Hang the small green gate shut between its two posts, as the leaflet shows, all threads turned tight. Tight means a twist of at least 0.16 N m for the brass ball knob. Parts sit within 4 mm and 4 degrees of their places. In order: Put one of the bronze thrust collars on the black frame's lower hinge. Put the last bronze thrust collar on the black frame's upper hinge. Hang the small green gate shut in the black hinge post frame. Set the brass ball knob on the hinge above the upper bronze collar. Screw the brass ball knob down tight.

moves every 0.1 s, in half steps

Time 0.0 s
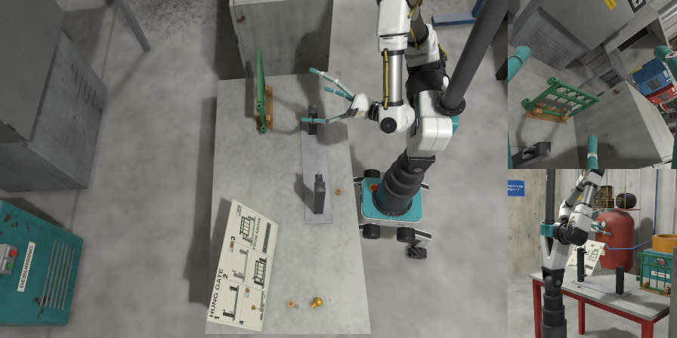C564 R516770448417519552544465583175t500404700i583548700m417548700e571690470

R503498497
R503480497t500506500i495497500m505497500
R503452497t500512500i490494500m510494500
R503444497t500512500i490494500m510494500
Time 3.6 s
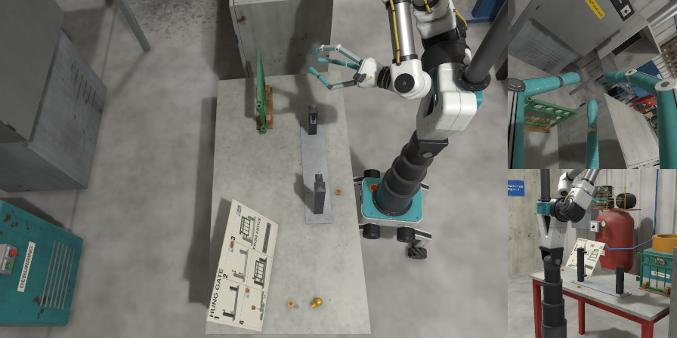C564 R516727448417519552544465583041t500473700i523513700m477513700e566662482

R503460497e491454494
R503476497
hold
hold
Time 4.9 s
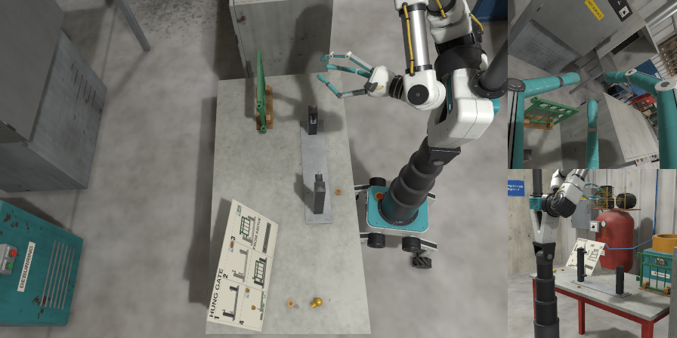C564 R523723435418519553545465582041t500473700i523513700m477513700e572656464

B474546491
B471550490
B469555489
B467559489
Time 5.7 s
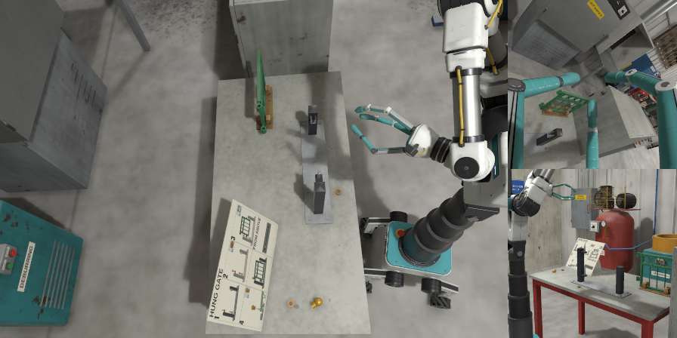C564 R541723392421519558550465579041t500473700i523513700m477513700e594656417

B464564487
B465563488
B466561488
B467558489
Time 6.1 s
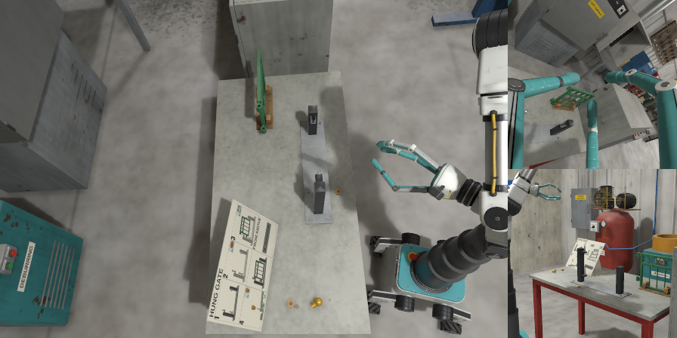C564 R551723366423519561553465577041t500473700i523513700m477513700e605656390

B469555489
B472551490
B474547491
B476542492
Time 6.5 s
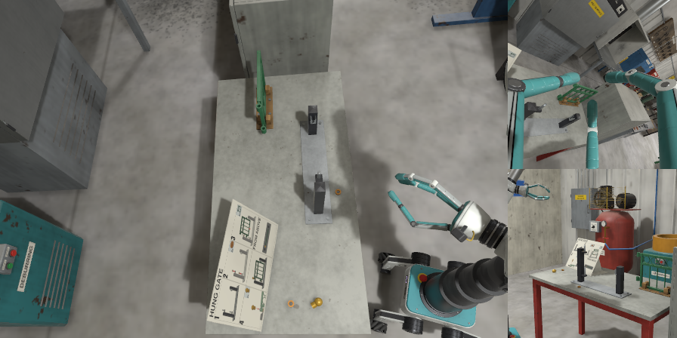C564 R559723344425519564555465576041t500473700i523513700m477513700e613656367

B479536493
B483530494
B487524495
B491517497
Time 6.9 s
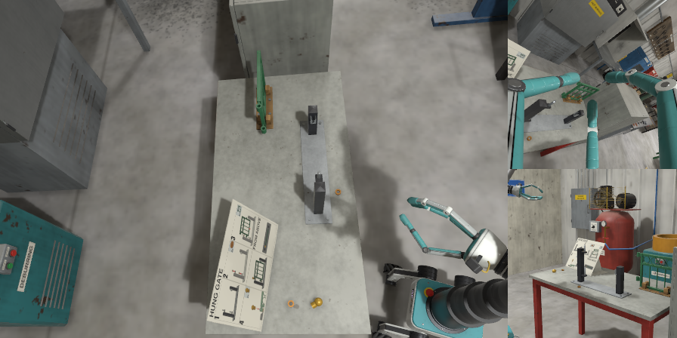C564 R564723327427519565557464574041t500473700i523513700m477513700e618656353

B494510498
hold
hold
hold
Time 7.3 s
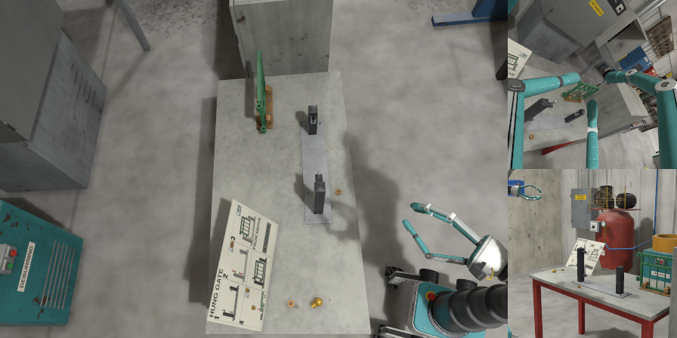C564 R565723326427519565557465574041t500473700i523513700m477513700e619656351

hold
hold
hold
hold
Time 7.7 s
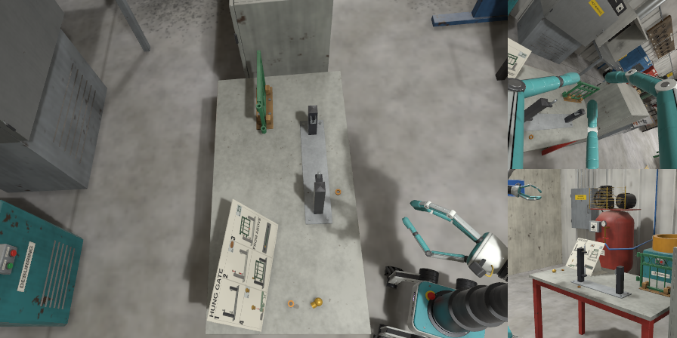C564 R565723327427519565557465574041t500473700i523513700m477513700e619656350

hold
hold
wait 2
R501500496
R500504494499500496500
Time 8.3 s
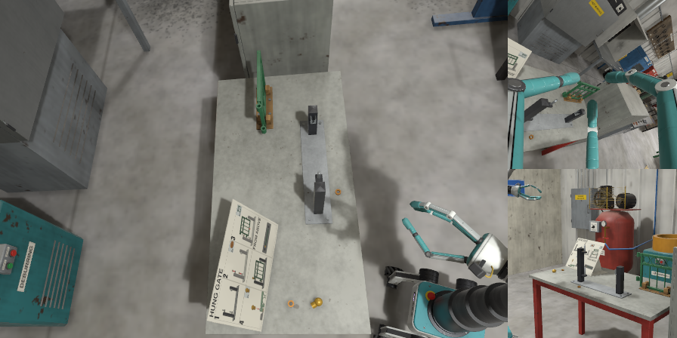C564 R565723326427519565557465574041t500473700i523513700m477513700e619656350

R498510493496498493500
R498516490494498489500
R497522489491496486500e481520523
R497528486490496482500e474526530
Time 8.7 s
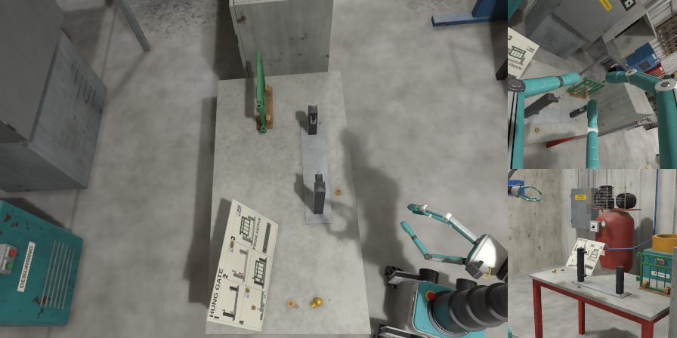C564 R564727325427526564554464576041t500473700i523513700m477513700e617658352

R494536483488494478500e467532537
R494542480484494473500e465536542
R494546477483492469500e463542544
R495548473480492466500e460550550
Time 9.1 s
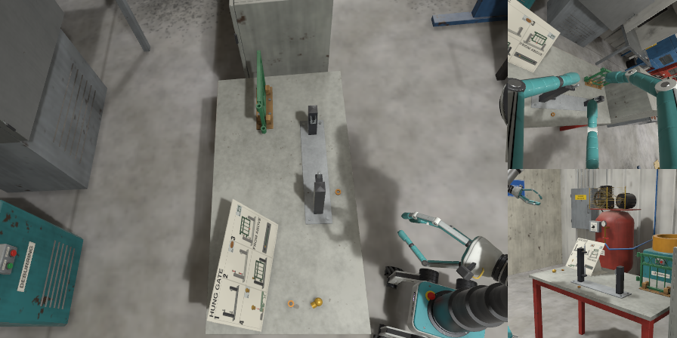C564 R563735322431543558545463581041t500473700i523513700m477513700e611663358

R495552470477490464500e457558556
R497554469474488461500e456568560
R497558466472488459500e457574564
R498556465468486458500e459584566
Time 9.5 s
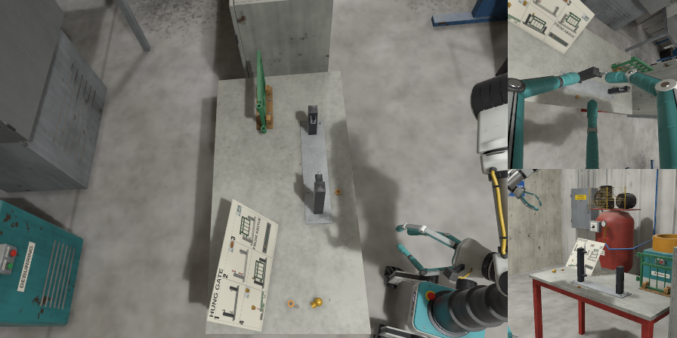C564 R563746316440565546532467589041t500473700i523513700m477513700e604674367

R499556460465484458500e459592569
R499552460461484457500e463600573
R499550460460482455500e467608571
R497546460455482457500e474616573
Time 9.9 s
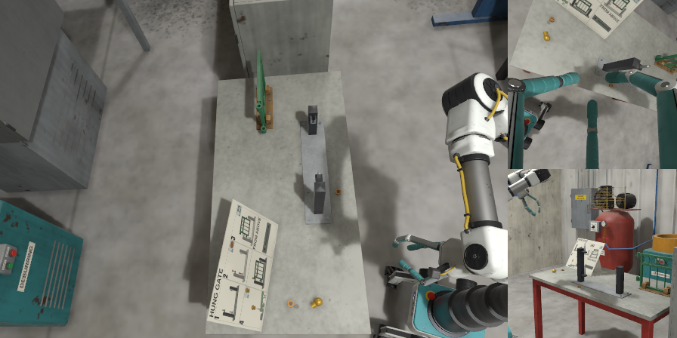C564 R564756309456586524516481597041t500473700i523513700m477513700e597689378

R494542463454482458500e480624575
R492538468451484461500e487632574
R488536472447484463500e498636574
R484532479444486466500e510640573
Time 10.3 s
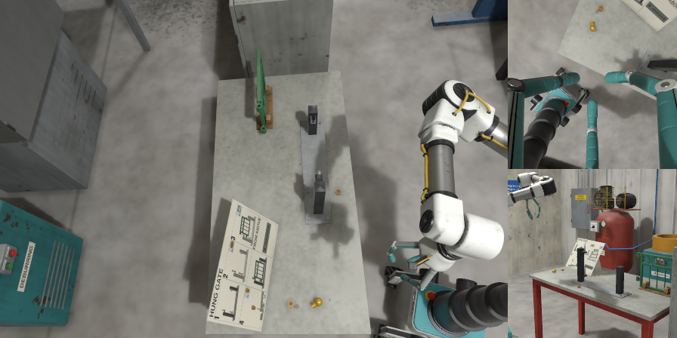C564 R564763302474597499506503600041t500473700i523513700m477513700e594710389

R477528486443488470500e518644568
R472526498443492473500e529646567
R466528506442496474500e541642562
R459530519440500478500e552642556
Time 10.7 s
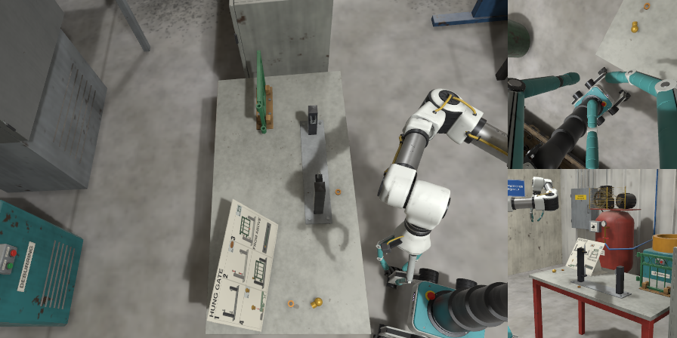C564 R560768299492594466504535594041t500473700i523513700m477513700e598733400

R455534532442504483500e563640553
R453538546443508487500e576634551
R451546559446512490500e586628547
R449552573449516492500e593616542
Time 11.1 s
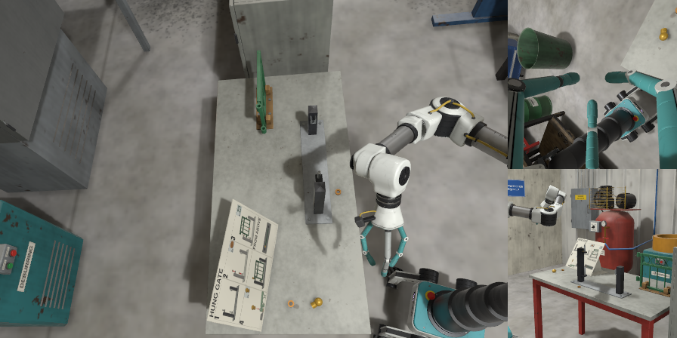C564 R552774306498575434513565575041t500473700i523513700m477513700e609755408

R449562584453520496500e600608538
R452570598458524498500e607598534
R459578608463528501500e611588529
R465586619469532500500e614576526
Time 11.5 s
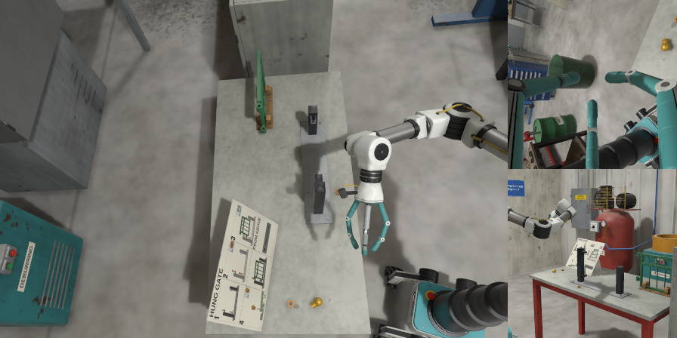C564 R543784321489557419522581554041t500473700i523513700m477513700e625772413

R472594626473534502500e615564522
R482600633479536502500e615552519
R492602637485536504500e612542517
R504604640490536504500
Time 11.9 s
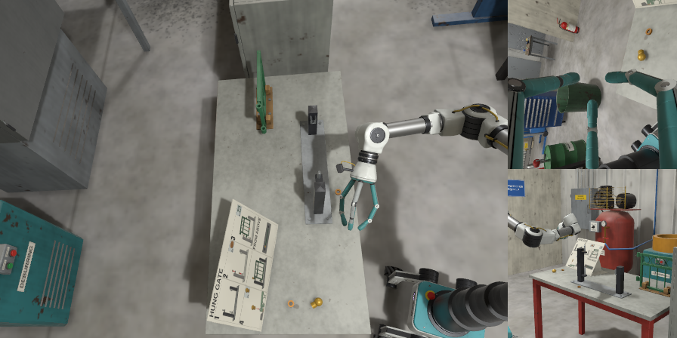C564 R539800344472546416531587538041t500473700i523513700m477513700e644782417

R512604643494534503500
R521602643499534501500
R529598640504532501500
R538594637507532501500
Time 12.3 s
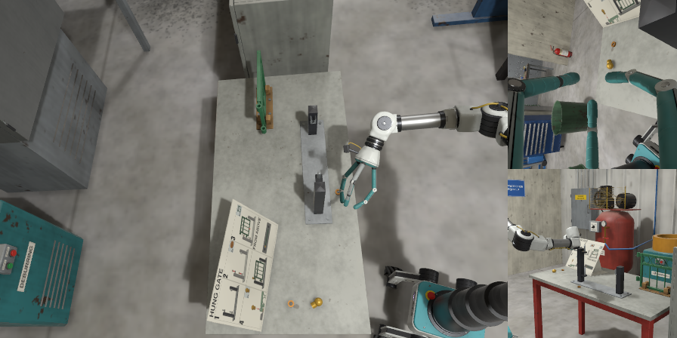C564 R541818369456545423536588531041t500473700i523513700m477513700e661784419

R545588632510530501500
R549580625511526500500
R551572619514524500500
R551566611516522498500
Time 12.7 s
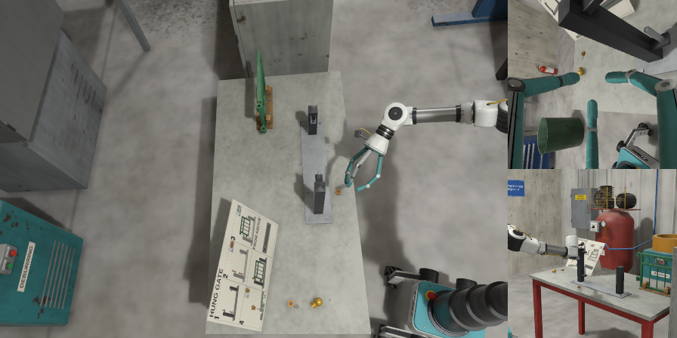C564 R548832391444550433540586530041t500473700i523513700m477513700e674783421

R551558602516520498500
R551550594514516497500
R547544584514514497500
R545536574514512497500
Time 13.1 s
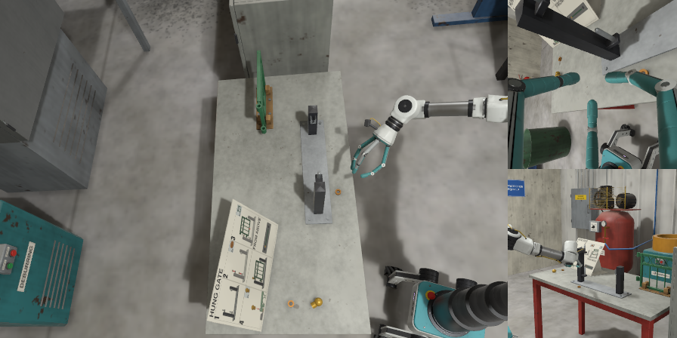C564 R555841407439555443545583533041t500473700i523513700m477513700e682779421

R539530563513512498500
R535524553510510498500
R529518542510508498500
R523514534
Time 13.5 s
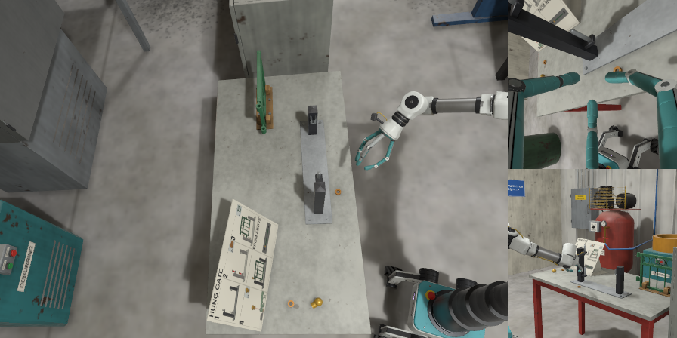C564 R561846417437559450547581535041t500473700i523513700m477513700e687777422

R517508522
R510502513503502500500
hold
hold
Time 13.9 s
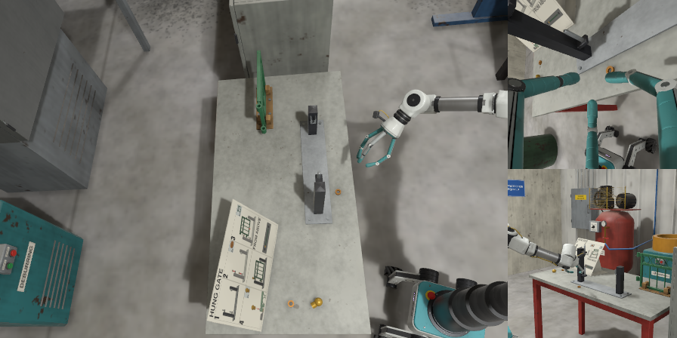C564 R562847420436560451548580536041t500473700i523513700m477513700e688776422

hold
R490542487
R477586478
R466622467501500499500
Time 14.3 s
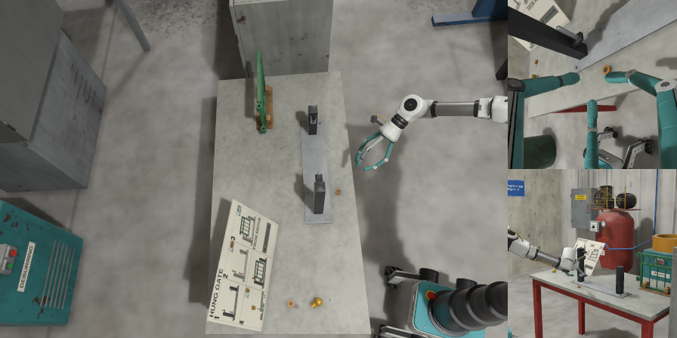C564 R561852419436560451548580536041t500473700i523513700m477513700e686780420

R458624462
R458610462
R463588467
R474554475
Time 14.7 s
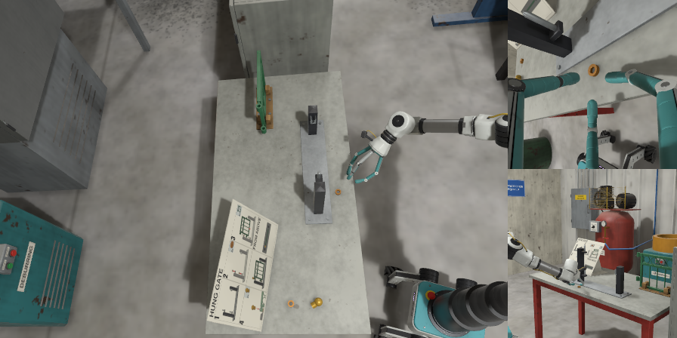C564 R553873413437560451548580536041t500473700i523513700m477513700e676794413

hold
hold
hold
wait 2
R501496499
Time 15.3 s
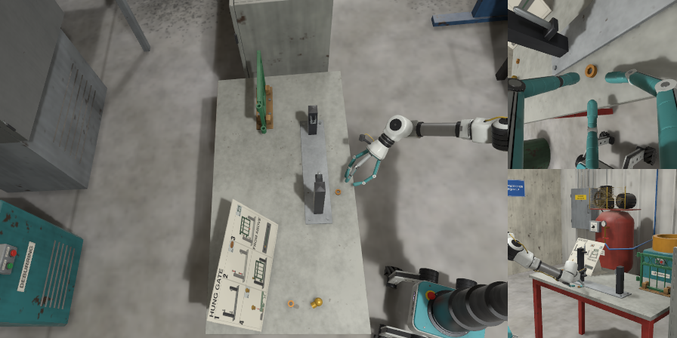C564 R552875412437561452548580537041t500473700i523513700m477513700e674796412

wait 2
R481500485
R461506468
R446510456
R446516456
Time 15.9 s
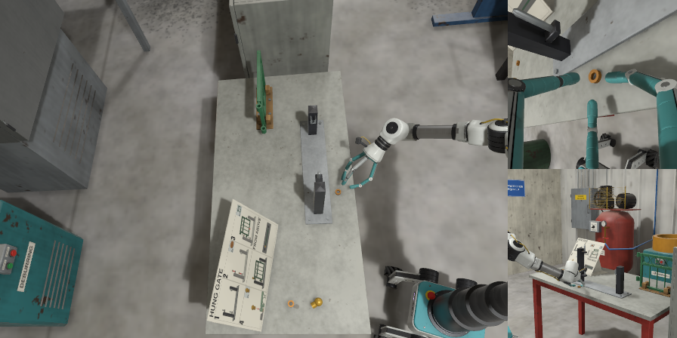C564 R548876409437560452548580537041t500473700i523513700m477513700e670798410

R457518464
R468524472
R478526479
R484520485
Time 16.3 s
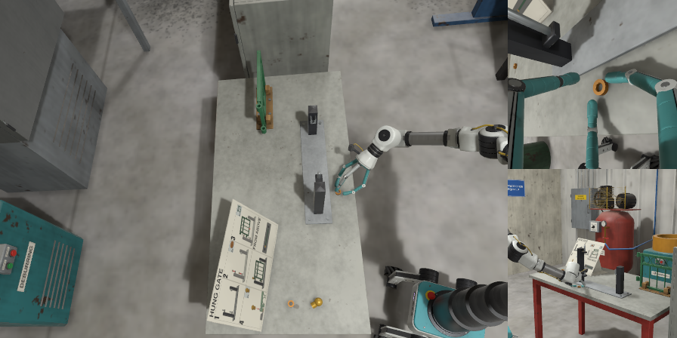C564 R541880403437560452548580537041t500473700i523513700m477513700e664801407

R491514489
hold
R501502496500500500500
hold
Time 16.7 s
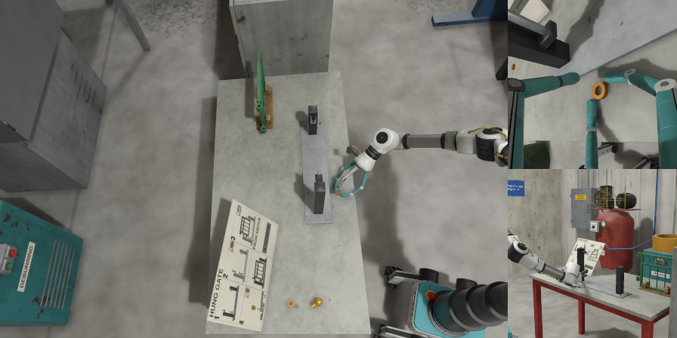C564 R539882402437560452548580537040t500473700i523512700m477512700e662802406

Rm500502500
Ri501503500
Rt500506500i495499500m505499500
hold
Rt500506500
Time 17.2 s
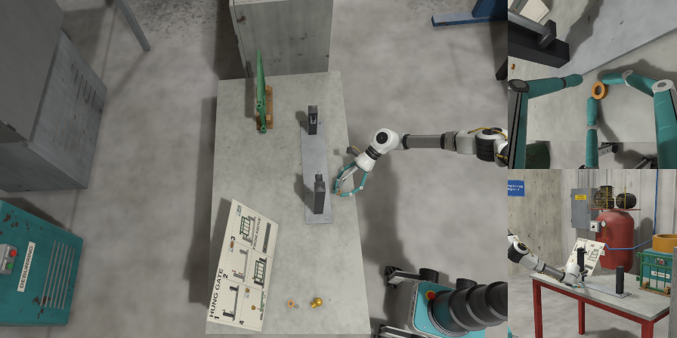C564 R539882402437560452548580537030t500479700i519510699m481510699e662803406

Rt500504500i496499500m504498500
R501496499t500505499i495498499m505498499
Rt500508497i490495497m510495497
R500482500499498501500t500499500i498499500m502500500
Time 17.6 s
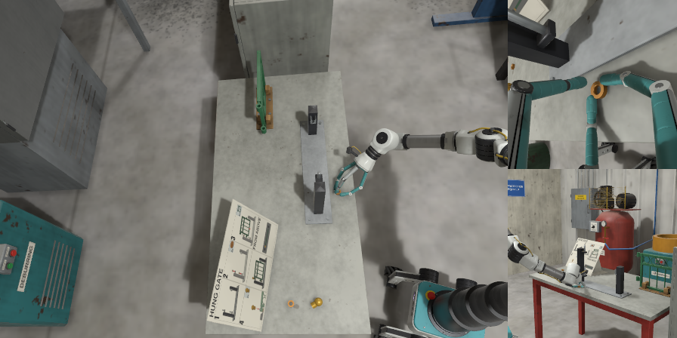C564 R539883402437560451548580537021t500486698i517508699m483508699e662803406

R500456503499498504500t500497501
R496422513496496507500i498501501
R492392523493494510500i497501500m503500500
R481374529490492513500i496500500
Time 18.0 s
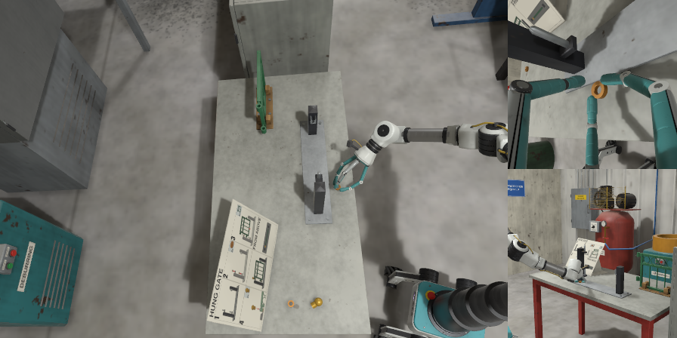C564 R538870405436556448544583535026t500482699i517510700m482510700e664799409

R468366525489490514500i496500499
R456380511487490513500m504499499
R448404491489492511500i496499499
R454438481i496499499m505499499
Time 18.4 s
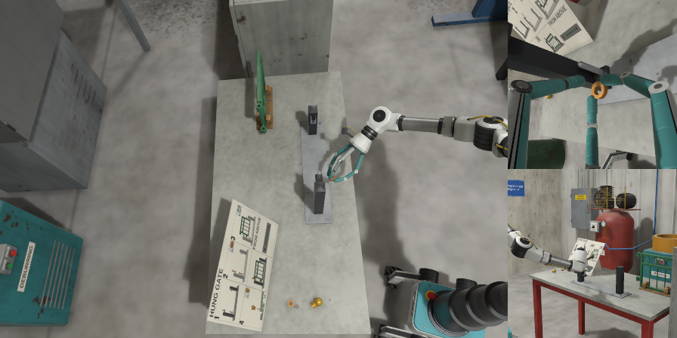C564 R531851406435548442536588532026t500482699i517510700m483510700e659795412

R470466482
Ri495499498
Rm506499498
Ri495498498
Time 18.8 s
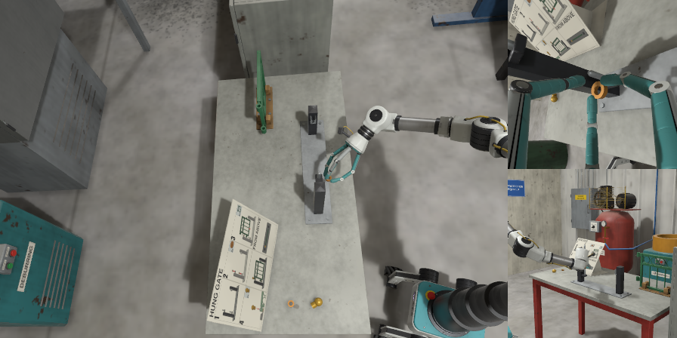C564 R528848405435547441535588531025t500482699i517510700m483509700e656795412

hold
Rm506499498
Ri494499498
R494498489
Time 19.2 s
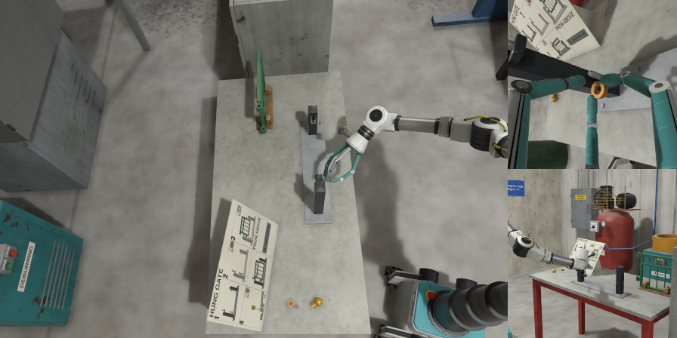C564 R528848405434547441535588531025t500482699i517509699m483509700e656795412

R477498472500500503500i493499498m506499498
R460498455i493499499
R454498450499500504500m507499498
R458498457
